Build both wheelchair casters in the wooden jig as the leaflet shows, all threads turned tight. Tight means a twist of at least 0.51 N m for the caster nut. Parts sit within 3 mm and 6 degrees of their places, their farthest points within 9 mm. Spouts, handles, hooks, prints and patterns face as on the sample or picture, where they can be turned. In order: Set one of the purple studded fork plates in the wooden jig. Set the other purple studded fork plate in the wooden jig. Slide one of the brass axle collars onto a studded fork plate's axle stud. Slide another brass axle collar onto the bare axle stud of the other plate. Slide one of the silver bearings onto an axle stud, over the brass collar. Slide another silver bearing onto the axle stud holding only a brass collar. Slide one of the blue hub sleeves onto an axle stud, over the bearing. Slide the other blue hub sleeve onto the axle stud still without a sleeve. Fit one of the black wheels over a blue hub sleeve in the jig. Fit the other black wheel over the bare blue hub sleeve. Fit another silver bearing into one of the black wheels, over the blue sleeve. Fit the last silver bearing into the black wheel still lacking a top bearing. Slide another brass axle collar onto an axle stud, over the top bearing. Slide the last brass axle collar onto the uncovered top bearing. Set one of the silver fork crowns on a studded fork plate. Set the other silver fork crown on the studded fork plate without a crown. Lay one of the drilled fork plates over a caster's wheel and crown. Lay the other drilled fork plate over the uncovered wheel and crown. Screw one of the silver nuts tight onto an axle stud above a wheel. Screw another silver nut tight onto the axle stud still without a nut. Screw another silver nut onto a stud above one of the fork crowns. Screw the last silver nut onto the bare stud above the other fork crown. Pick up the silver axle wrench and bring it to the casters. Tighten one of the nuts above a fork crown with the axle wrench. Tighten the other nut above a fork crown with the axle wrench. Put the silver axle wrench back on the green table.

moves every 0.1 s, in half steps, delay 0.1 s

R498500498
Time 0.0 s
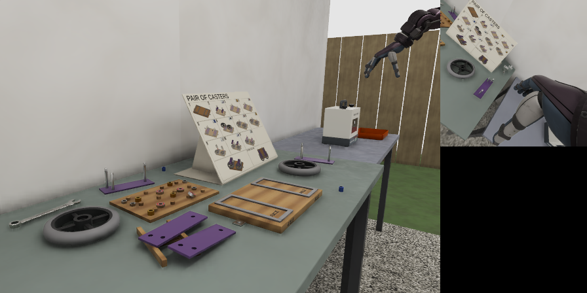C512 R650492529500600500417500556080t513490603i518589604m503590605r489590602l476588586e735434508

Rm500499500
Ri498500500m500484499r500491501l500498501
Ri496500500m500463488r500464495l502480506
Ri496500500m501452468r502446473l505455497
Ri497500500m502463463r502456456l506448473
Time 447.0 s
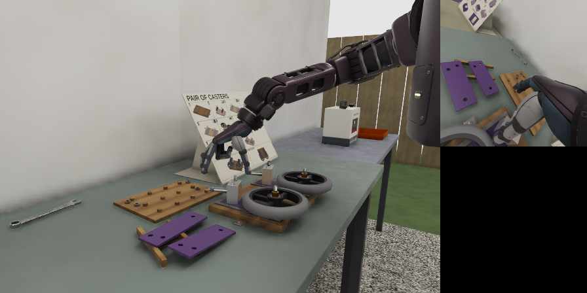C512 R507549414500598483400502510080t513489603i520589604m505590605r492534555l482533550e591488444

B482473566
B480471571
B479470574
B479468578
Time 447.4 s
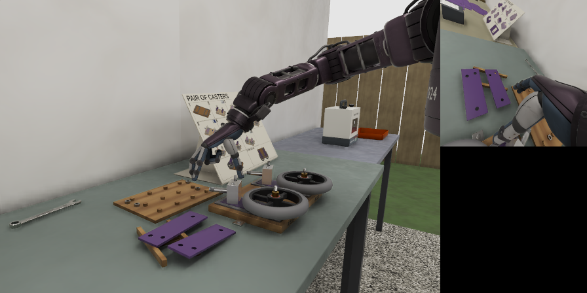C512 R502549401505598483401502486080t513489603i520589604m505590605r492534555l482533550e575488451

B478467579
B478466582
B478467582
B478467581
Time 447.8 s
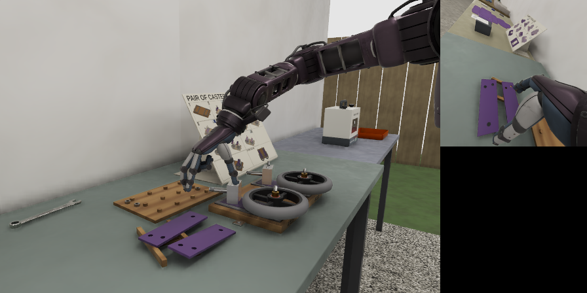C512 R500549389508598485407502465080t513489603i520589604m505590605r492534555l482533550e563488454

B477467581
B478468579
B479469577
B480470572
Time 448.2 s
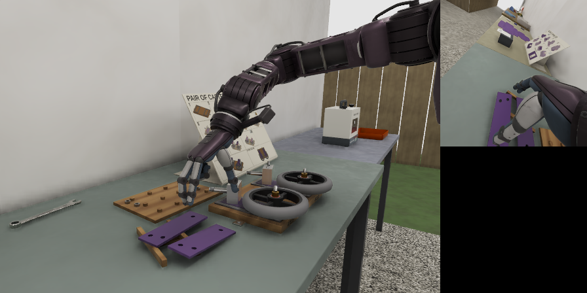C512 R501549375511598487418502443080t513489603i520589604m505590605r492534555l482533550e546488453

B481472568
B482474564
B484476559
B485478553
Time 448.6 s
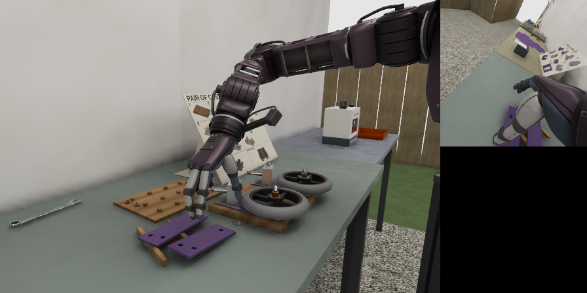C512 R504549364514598490431502427080t513489603i520589604m505590605r492534555l482533550e532488449

B487482546
B489485539
B491487531
B493490524
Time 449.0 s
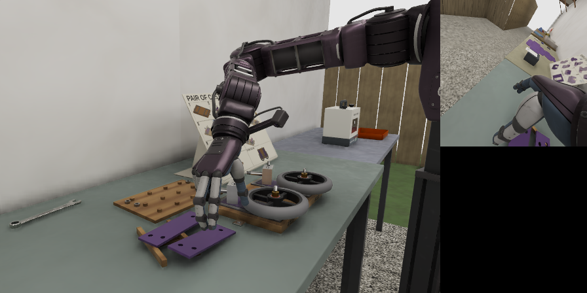C512 R508549357515598492442502419080t513489603i520589604m505590605r492534555l482533550e523488445

B495494516
B497497508
hold
hold
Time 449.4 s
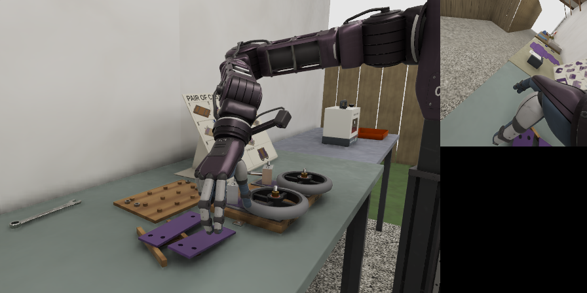C512 R509549356515598492445502416080t513489603i520589604m505590605r492534555l482533550e520488443

hold
hold
hold
R500502502502492502500t500507502i500495501m500495500
R499504506502484502500t500510502i500487501m500488500
